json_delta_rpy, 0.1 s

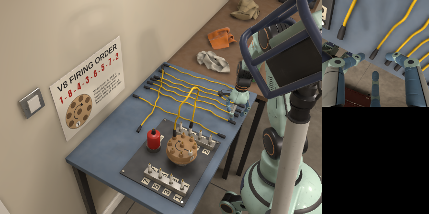R 215 -252 881, 0 8 -100, 0 -100 -8, 56, tips 0 -36 146, 31 18 147, -31 18 147. Base. Camera -7 830 1904, 37 -63 -69, -86 -52 1

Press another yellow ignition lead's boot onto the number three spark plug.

{"arm": {"position": {"x": 0.0, "y": 0.0, "z": -4.0}, "rotation": {"roll": 0.0, "pitch": 0.0, "yaw": -0.5}, "grip": 0.33}}
